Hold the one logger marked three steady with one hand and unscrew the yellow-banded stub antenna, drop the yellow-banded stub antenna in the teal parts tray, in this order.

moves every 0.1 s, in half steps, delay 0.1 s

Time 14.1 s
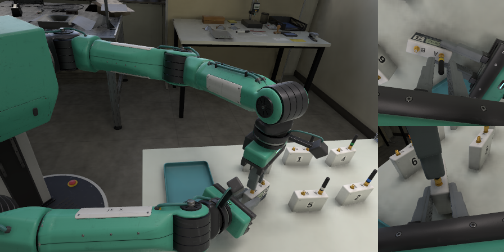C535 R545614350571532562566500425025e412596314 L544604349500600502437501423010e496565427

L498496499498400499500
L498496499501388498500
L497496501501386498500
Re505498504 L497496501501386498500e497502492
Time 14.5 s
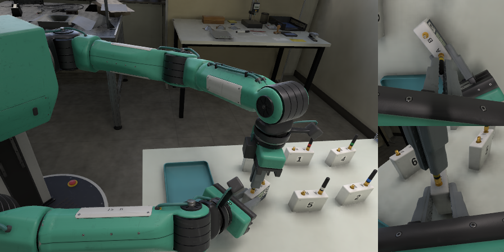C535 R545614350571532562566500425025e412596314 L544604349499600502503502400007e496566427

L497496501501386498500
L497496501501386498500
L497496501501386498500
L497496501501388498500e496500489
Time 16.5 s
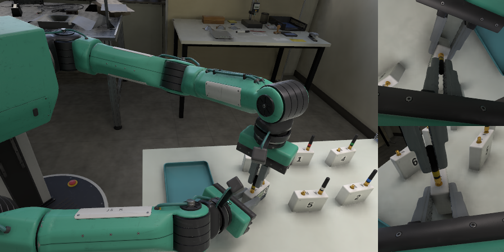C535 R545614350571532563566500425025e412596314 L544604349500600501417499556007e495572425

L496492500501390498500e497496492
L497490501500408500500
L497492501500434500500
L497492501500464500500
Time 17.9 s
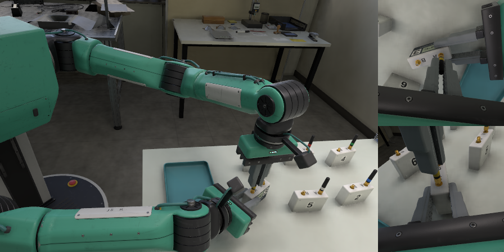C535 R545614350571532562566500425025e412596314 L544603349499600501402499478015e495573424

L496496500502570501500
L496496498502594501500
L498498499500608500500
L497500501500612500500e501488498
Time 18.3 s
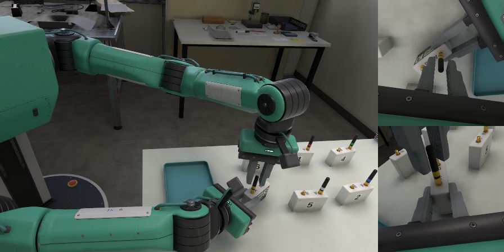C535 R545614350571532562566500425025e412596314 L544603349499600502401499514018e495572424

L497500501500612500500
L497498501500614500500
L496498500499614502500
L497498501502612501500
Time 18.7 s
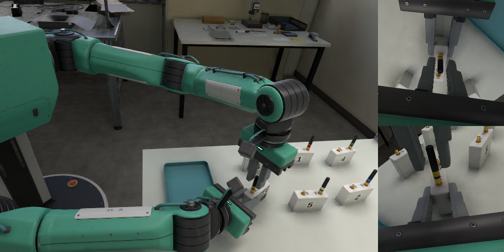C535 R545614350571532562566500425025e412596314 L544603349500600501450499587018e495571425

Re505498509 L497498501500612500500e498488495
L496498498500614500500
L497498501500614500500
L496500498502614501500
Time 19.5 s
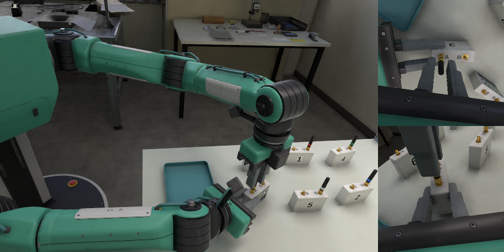C535 R545614350571532562566500425025e412596314 L544603349500600502589499545018e495568426

L496498498500614500500
L497498501500614500500
L497498501500612500500e499492493
L497498501500612500500
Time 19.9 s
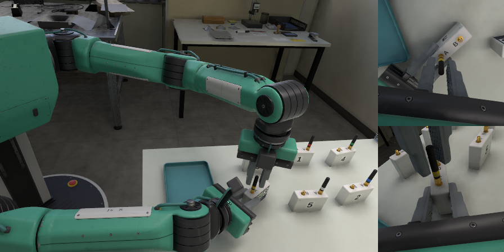C535 R545614350571532562566500425025e412596314 L544604349500600501594501465018e495568426

L496498500500612500500
L496500500500614500500
L498498499500614500500e497494492
L498498499500614500500
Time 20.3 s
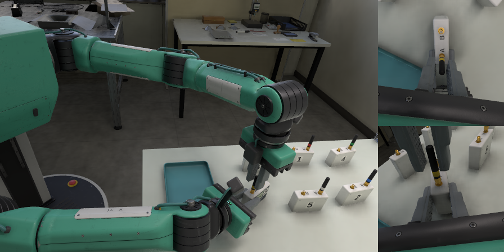C535 R545614350571532562566500425025e412596314 L544604349500600501539501408018e496567427

L497498501500612500500
L497498501500612500500
L497498501500596500500e500490491
L496498498500574500500
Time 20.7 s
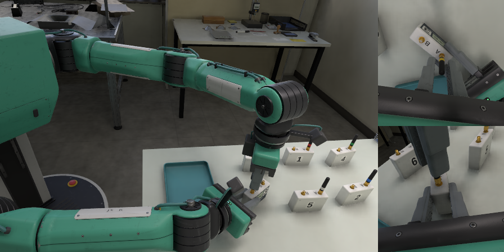C535 R545614350571532562566500425025e412596314 L544604349500600501460501408018e496566427

L497496501500544500500
L497498501500518500500
L497498501500504500500
hold
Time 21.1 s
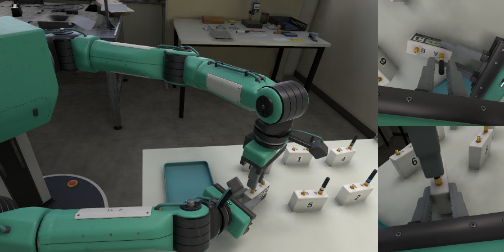C535 R545614350571532562566500425025e412596314 L544604349500600501430501429018e496565427

L496498500500498500482
L497498501500484500500
L498498499500462500500
L498498499500432500500
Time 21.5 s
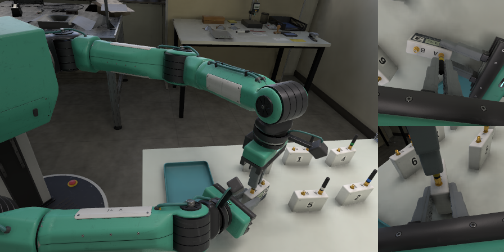C535 R545614350571532562566500425025e412596314 L544604349500600501431501428008e496565427

L498498499501404498500
L497498501501390498500
L497496501501388498500e496502494
L497496501501386498500
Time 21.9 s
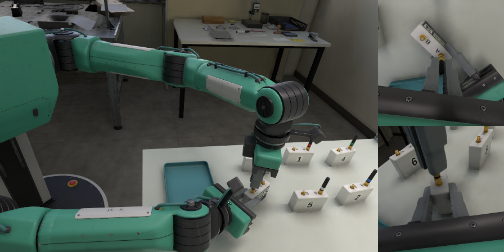C535 R545614350571532562566500425025e412596314 L544604349500600502478502403007e495566427

L497496501501386498500
L497498501501388498500
L497496501501388498500e497502488
L497496501501386498500
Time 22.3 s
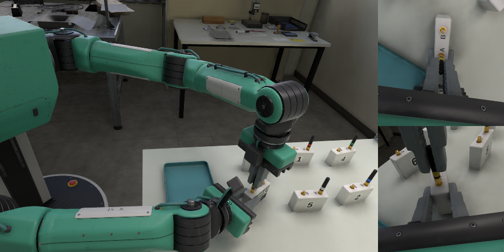C535 R545614351571532563566500425025e412596314 L544604349500600501564501423007e495567427

L497496501500386500500
L497496501500386500500e498500490
L496496500503388499500
L495496502503388499500
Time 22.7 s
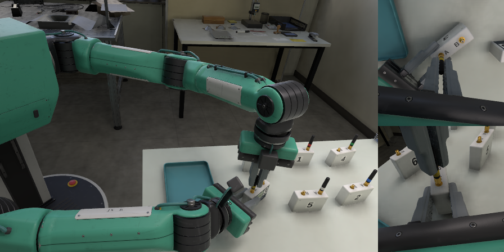C535 R545614351571532563566500425025e412596314 L544604349500600501600500494007e495568427

L496498500500386500500
L497496501500386500500
L496496500502388501500e496498489
L496496500500388500500
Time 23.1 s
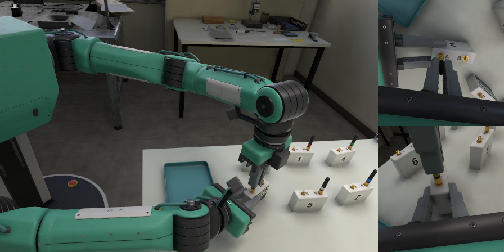C535 R545614351571532563566500425025e412596314 L544604349500600501573499569007e495569426

L496496500500386500500
L495496502500386500500
L496494500500388500500
L496494500500388500500
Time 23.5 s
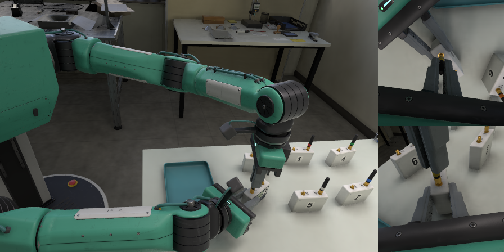C535 R545614350571532563566500425025e412596314 L544604349500600501500499600007e495570426

L496494500500388500500e497502488
L496492500500386500500
L496492500500386500500
L496492500500388500500e496500489
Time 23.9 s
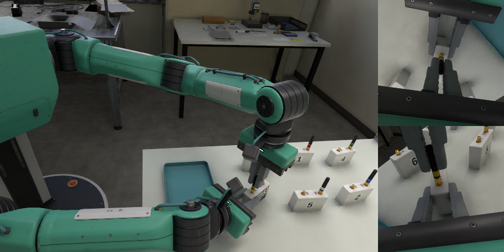C535 R545614350571532563566500425025e412596314 L544604349500600501427499569007e495571425

L496492500500388500500
L496490500500402500500
L496492500500426500500
L496492500500456500500
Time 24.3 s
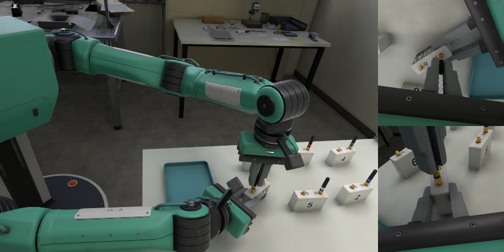C535 R545614350571532563566500425025e412596314 L544603349500600501400500498007e495573424

hold
L496492500500496500500
hold
L497498501
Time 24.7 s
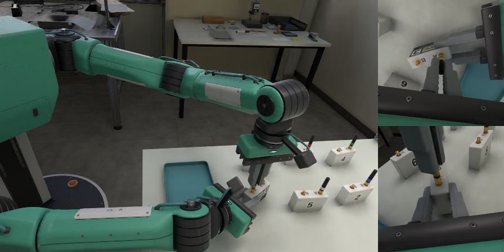C535 R545614350571532563566500425025e412596314 L544603349500600501402500478007e494573424

hold
L497496501
hold
L496494500
L496498500
hold
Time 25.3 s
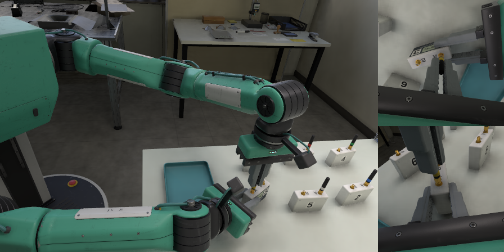C535 R545614350571532562566500425025e412596314 L544604349500600501402500478007e494574424

hold
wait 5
L497494501500522500515
L498492499500550500511
L496490498500578500500
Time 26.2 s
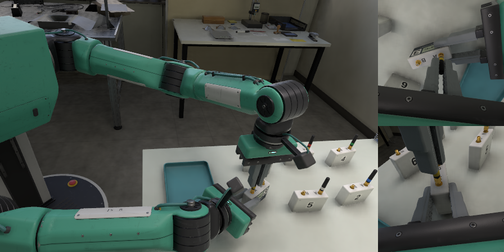C535 R545614350571532562566500425025e412596314 L544604349500600501401500484007e494574424

L496490500500600500500
L496492500500610500500
L497498501500612500500e500484500
L497500501500614500500
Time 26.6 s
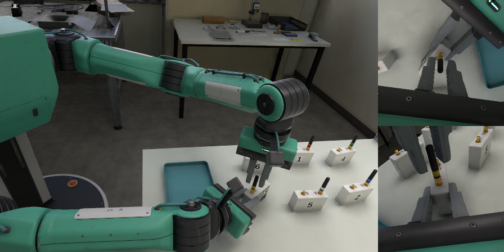C535 R545614350571532562566500425025e412596314 L543603349500600501412499548018e495572424

L497498501500614500500
L497500501500612500500
L498498499500612500500
L497498501500614500500
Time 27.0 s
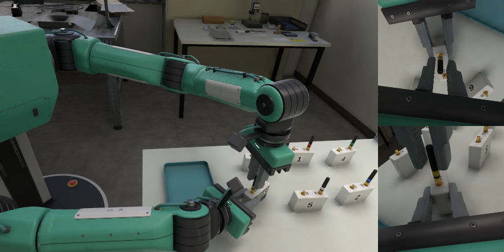C535 R545614350571532562566500425025e412596314 L544603349500600501474499597018e495570425

Re505500509 L496498500500614500500e499488493
L496498500502612501500
L497496501502612501500
L496498498500614500500
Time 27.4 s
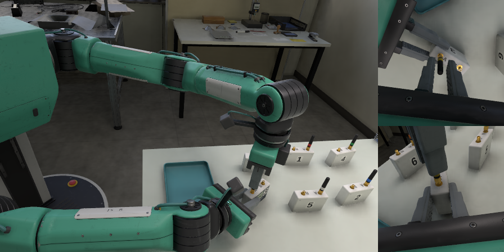C535 R545614350571532562566500425025e412596314 L544603349500600501553499585018e495569426

L497498501500614500500
Re503498508 L497500501500612500500e498492495
L497498501500612500500
L498498499500612500500
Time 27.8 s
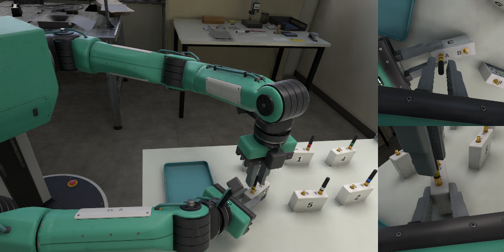C535 R545614350571532562566500425025e412596314 L544603349500600502598500520018e495568426

L496498498500614500500
L496498498500614500500
L497496501500612500500e498490495
L497498501500612500500
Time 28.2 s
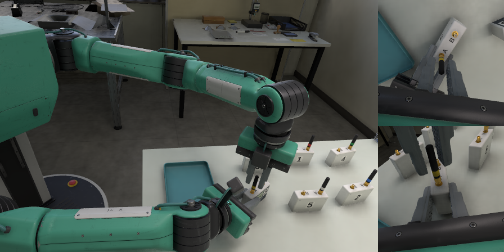C535 R545614350571532562566500425025e412596314 L544603349500600501581501442018e495567426

L497498501500614500500
L496500500500614500500
L497498501500612500500
L497498501500612500500e499490493
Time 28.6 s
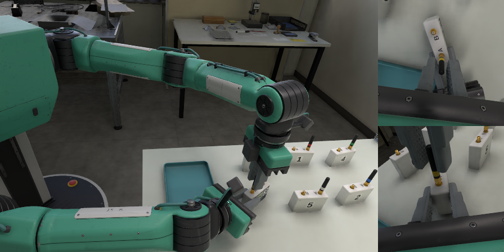C535 R545614350571532562566500425025e412596314 L544603349500600502513502401018e495566427

L498498499500610500500
L496496498500590500500
L496498500500566500500
L497498501500536500500
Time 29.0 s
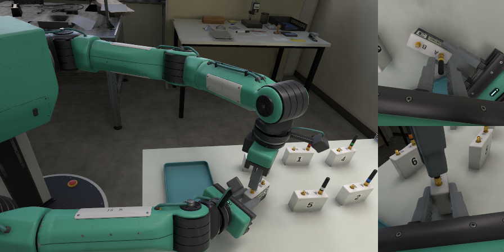C535 R545614350571532562566500425025e412596314 L544603349500600501442501418018e496565427

hold
L497496501500502500500
hold
hold
L496498498500476500482
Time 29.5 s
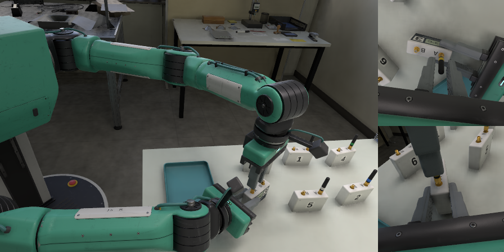C535 R545614350571532562566500425025e412596314 L544603349500600501430501429018e496565427

L496498498500450500500
L496498500500422500500
L497498501501400498500e496502494
L497498501501390498500
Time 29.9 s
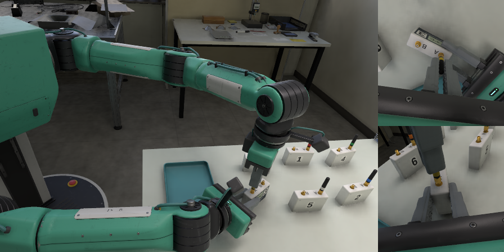C535 R545614350571532562566500425025e412596314 L544603349500600501456501410007e495566427

L497498501500388500500
L497498501500386500500
L497498501501386498500e497500492
L497498501503386499500
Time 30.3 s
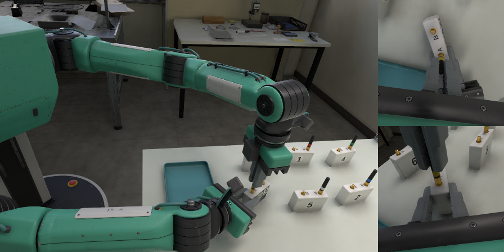C535 R545614350571532562566500425025e412596314 L544603349499600501534501406007e495567427

L497498501502386501500
L497498501500388500500
L496498500501388498500
L496498500503386499500e494504489
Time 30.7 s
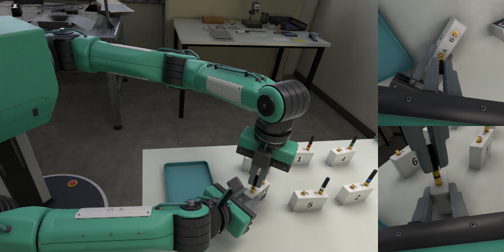C535 R545614350571532563566500425025e412596314 L544603349499600501592501460007e495567426

L496498500502386501500
L496498500500388500500
L497498501500388500500e497504492
L496498500500386500500
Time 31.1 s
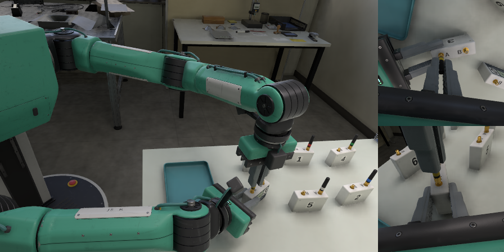C535 R545614350571532563566500425025e412596314 L544603349500600501592500540007e495569426

L496498500502386501500
L496498500502388501500
L496498500500388500500e496504494
L495496502500386500500
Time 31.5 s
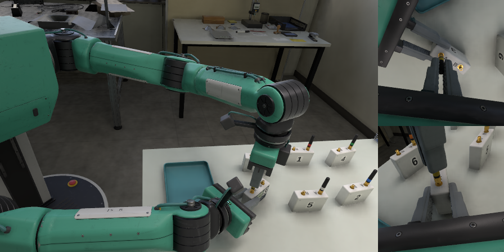C535 R545614350571532563566500425025e412596314 L544603349500600501534499594007e495570425

L495496502500386500500
L496496500500388500500
L496494500500388500500e497502488
L496494500500386500500
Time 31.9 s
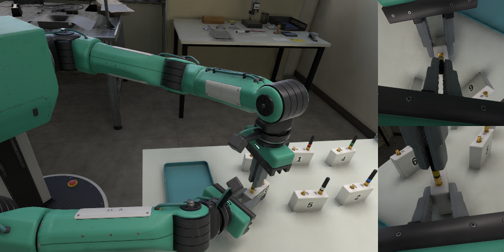C535 R545614350571532563566500425025e412596314 L544603349500600501455499589007e495571425

L496492500500386500500
L496492500500386500500
L496492500500390500500e496500489
L496492500500410500500
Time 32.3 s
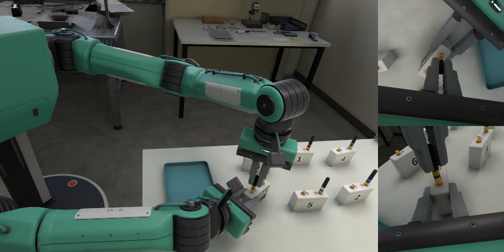C535 R545614350571532563566500425025e412596314 L544603349500600501404499528007e495573424

L497492501500434500500
L497492501500464500500
hold
hold
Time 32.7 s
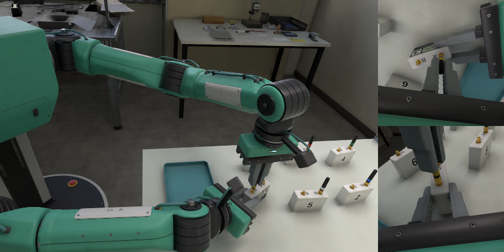C535 R545614350571532562566500425025e412596314 L544603349500600501402500478007e494573424

hold
L496498500
hold
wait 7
L497494501500522500514
